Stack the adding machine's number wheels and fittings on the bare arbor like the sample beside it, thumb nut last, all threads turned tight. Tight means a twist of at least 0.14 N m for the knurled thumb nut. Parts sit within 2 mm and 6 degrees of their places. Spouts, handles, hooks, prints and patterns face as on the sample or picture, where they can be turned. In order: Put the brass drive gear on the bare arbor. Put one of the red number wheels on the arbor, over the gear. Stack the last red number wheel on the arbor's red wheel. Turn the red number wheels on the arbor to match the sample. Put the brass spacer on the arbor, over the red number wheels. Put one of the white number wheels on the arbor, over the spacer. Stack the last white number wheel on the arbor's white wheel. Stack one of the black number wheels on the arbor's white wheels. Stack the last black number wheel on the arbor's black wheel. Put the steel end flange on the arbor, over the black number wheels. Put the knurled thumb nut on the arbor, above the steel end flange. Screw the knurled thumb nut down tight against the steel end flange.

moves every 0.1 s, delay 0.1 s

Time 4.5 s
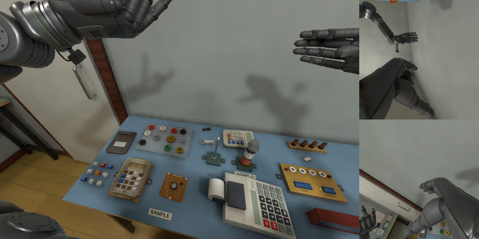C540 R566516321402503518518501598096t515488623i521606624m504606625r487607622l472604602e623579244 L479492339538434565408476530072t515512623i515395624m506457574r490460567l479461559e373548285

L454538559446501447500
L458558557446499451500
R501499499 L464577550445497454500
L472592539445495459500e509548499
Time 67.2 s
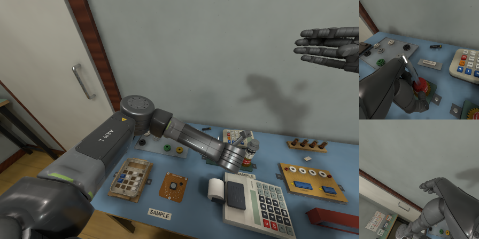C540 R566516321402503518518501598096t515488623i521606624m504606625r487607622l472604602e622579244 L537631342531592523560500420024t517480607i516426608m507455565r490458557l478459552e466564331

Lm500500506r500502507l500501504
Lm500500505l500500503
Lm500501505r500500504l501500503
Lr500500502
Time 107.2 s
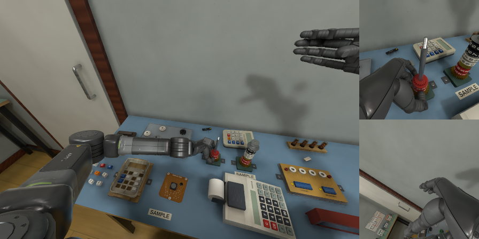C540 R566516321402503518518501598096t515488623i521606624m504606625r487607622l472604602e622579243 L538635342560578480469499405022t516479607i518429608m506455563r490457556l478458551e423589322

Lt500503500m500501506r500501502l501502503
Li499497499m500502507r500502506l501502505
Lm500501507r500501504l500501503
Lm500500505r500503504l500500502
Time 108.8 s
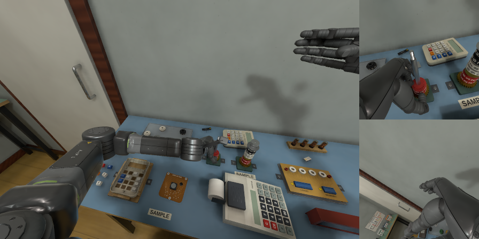C540 R566516321402503518518501598096t515488623i521606624m504606625r487607622l472604602e622579244 L538631342550587494489499401028t516483607i516424608m506456574r490460566l479461559e432588325

hold
L499499500
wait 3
L490499500
L481500501
L478500501
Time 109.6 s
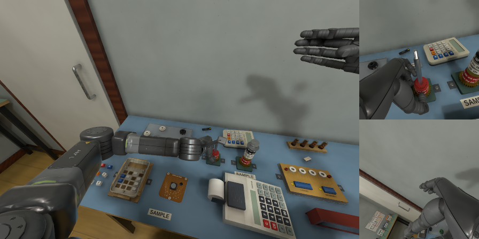C540 R566516321402503518518501598096t515488623i521606624m504606625r487607622l472604602e622579243 L534631342550587494489499401028t516483607i516424608m506456574r490460566l479461559e428588324

L481500501
L489500500
L496500500
hold
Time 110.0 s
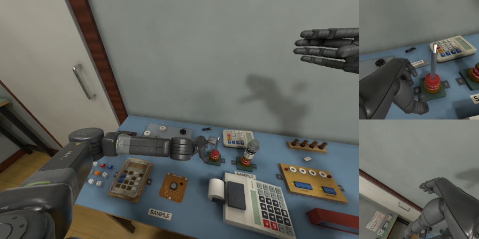C540 R566516321402503518518501598096t515488623i521606624m504606625r487607622l472604602e622579244 L529632343550587494489499401028t516483607i516424608m506456574r490460566l479461559e423587323

hold
L508499498
L516499498e517502505
L520499498e521502506
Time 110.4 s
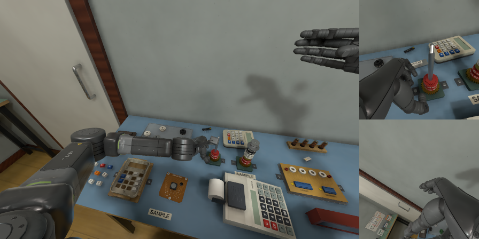C540 R566516321402503518518501598096t515488623i521606624m504606625r487607622l472604602e622579244 L533632342550587494489499401028t516483607i516424608m506456574r490460566l479461559e427588324

L518499498e519502504
L511499498e511502502
Le504501500
hold
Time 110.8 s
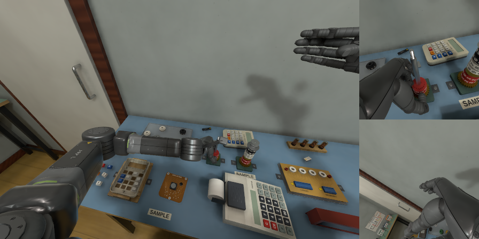C540 R566516321402503518518501598096t515488623i521606624m504606625r487607622l472604602e622579244 L538632342550587494489499401028t516483607i516424608m506456574r490460566l479461559e432589325

Lt500497500i500503500
L499499499t501491499i501508500
Lt501488499i501512500
Lt501491500i500505500
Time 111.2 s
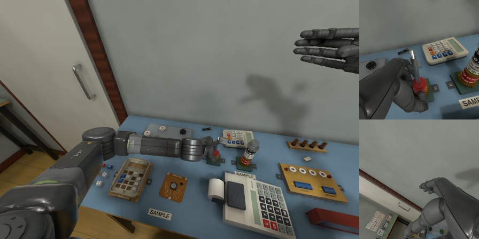C540 R566516321402503518518501598096t515488623i521606624m504606625r487607622l472604602e622579243 L538632342550587494489499401019t517476607i517430608m506456574r490460566l479461559e432589325

Lt500501500i500502499
Lt500498498i501506497m500500498r500500498l500500498
Lt500493496i502511495m500500497r500500497
Lt500490496i502511495m500500497r500500497l501500497
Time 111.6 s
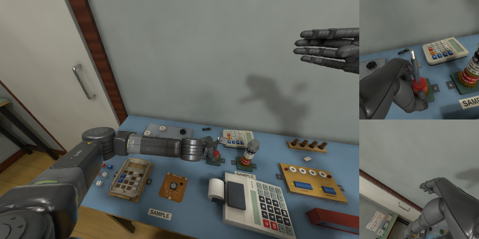C540 R566516321402503518518501598096t515488623i521606624m504606625r487607622l472604602e622579243 L538632342550587494489499401019t517477607i517431607m506456572r490460564l479461558e432589325

Lt501488496i502514495m500500497r500500497
Lt501487496m500500497r500500497l501499498
Lm500500497r500500497l500500498
Lm500500497r500500497l500500498
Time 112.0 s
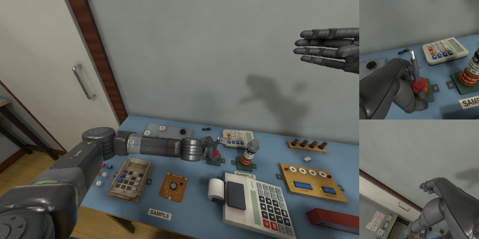C540 R566516321402503518518501598096t515488623i521606624m504606625r487607622l472604602e622579243 L538632342550587494489499401018t517477607i517431608m506456568r490460561l479460555e432589325

L499498499
L499497499t501487495m500500497r500499497l500499498
L500496499501501500500
L500496500501507500500m500500497l500499498
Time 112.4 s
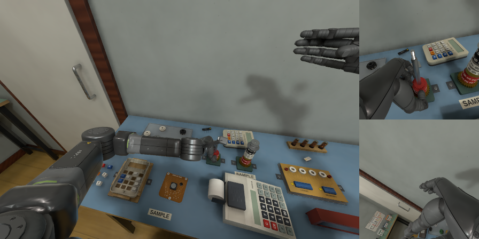C540 R566516321402503518518501598096t515488623i521606624m504606625r487607622l472604602e622579243 L538631342550587494489500401018t517477607i517431608m506456565r490459557l479460552e432588325

L500496500500513500500m500499498r499499499
L500497500500517499500
L500498500500518499500
L500499500500517500500r500498499l500499500e492484504
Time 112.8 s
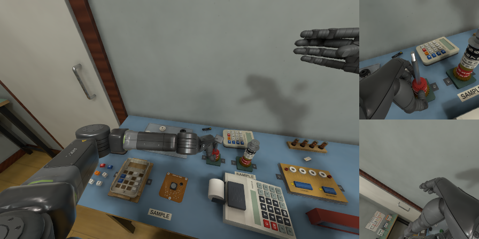C540 R566516321402503518518501598096t515488623i521606624m504606625r487607622l472604602e622579243 L538631342548586483467500406019t517477607i517431608m506455563r490458557l478459551e427585325

L500499500500517500500
L500499500500517500500
L500498500500516500500
L500498500500510500500
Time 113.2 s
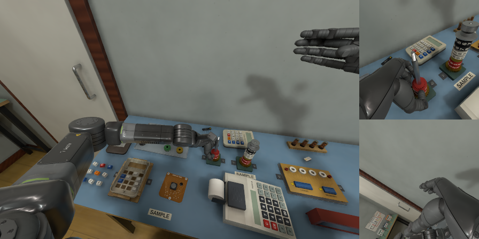C540 R566516321402503518518501598096t515488623i521606624m504606625r487607622l472604602e622579243 L538631341542586472445499416019t517477607i517431608m506455563r490457556l478458551e426578327

hold
hold
hold
hold
L499500499500501500500
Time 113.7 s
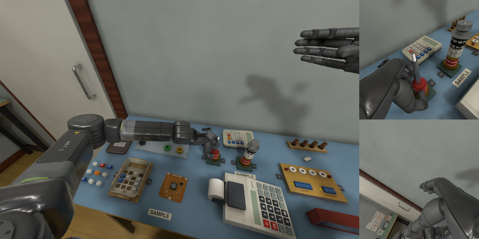C540 R566516321402503518518501598096t515488623i521606624m504606625r487607622l472604602e622579243 L538630342541586471443500418019t517477607i517431608m506455563r490457556l478458551e426577327

L499502499
L500503499t501490497i502510496
L500501499t500497499i501504499
Lt500501500i500499500
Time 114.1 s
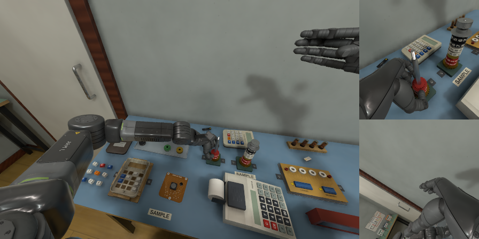C540 R566516321402503518518501598096t515488623i521606624m504606625r487607622l472604602e622579243 L538631342541586470442499419019t517477607i517431608m506455563r490457556l478458551e426577327

Lt500502500
Lt500502500i500498500
Lt500503500i500498500
Lt499505500i499494500m500501502r500501501l500501501
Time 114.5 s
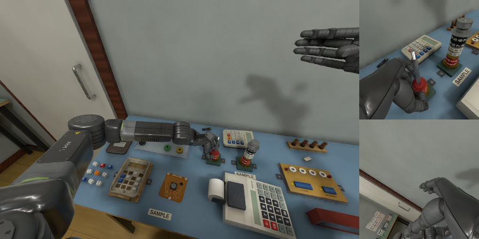C540 R566516321402503518518501598096t515488623i521606624m504606625r487607622l472604602e622579243 L538631341541586470442499419023t517479607i517429608m506455563r490457556l478458551e426577327

Lt499503499i499495499m500501505r500500503l500500503
Lt500501499i500497499m500502507r500502506l500501504
Lt500499500m500501507r500501503l501503504
Lt500499500m500500505r500502504l501502504
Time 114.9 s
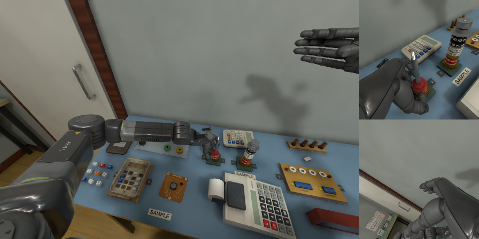C540 R566516321402503518518501598096t515488623i521606624m504606625r487607622l472604602e622579243 L538631341541586470442499419027t516482606i517424608m506457570r490459561l478460555e426577327

Li500501500m500499503r500502504l501501503
Lm500499502
Lr500500502l500500502
Lm500500501r500499502
L498499500
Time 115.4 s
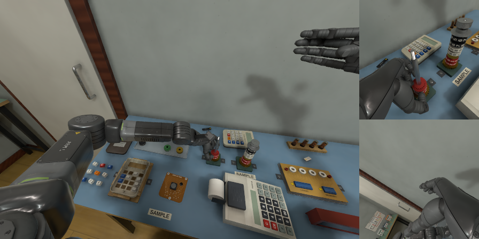C540 R566516321402503518518501598096t515488623i521606624m504606625r487607622l472604602e622579243 L538631341541586470442499419026t516481607i517425608m506456574r490460565l478461559e426577327

L490497506
L481495511501499500500
L472494515502495502500
L466495515502491504500e478491494
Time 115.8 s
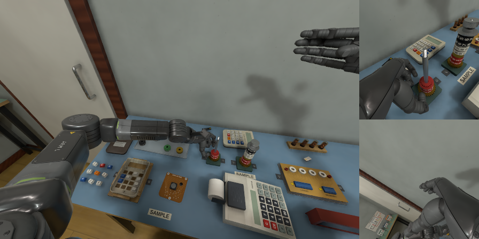C540 R566516321402503518518501598096t515488623i521606624m504606625r487607622l472604602e622579243 L531630346541587473444500417026t516481607i517425608m506456574r490460566l478461560e420575326

L461496516503488506500
L460497515504487507500
L467497512503489506500
L476498508502492505500
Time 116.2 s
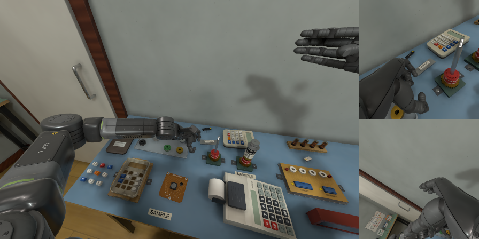C540 R566516321402503518518501598096t515488623i521606624m504606625r487607622l472604602e623579244 L514629353536592484461500408026t516481607i517425608m506456574r490460566l478461560e411573323

L488498504
L496499501
L500499500
hold
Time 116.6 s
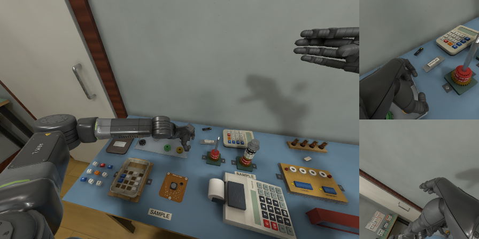C540 R566516321402503518518501598096t515488623i521606624m504606625r487607622l472604602e622579243 L512629354535593485463500407026t516481607i517425608m506456574r490460566l478461560e409572322

hold
hold
L497499498500495500500t500499500i500501500
L494499498500491500500
L491499497500487500500
